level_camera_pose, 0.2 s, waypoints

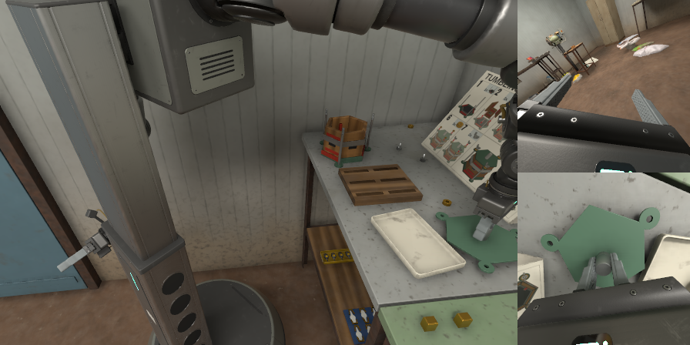R 510 538 493, 0 100 0, -82 0 -57, 25. L -589 675 542, -68 14 -72, -49 63 60, 110. Base. Camera 1422, -3 57 82, 100 5 0
R628634373500600500418500443025 L353669385432514428451563560110 B500500500

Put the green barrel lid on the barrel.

R628634373500600500418500443000
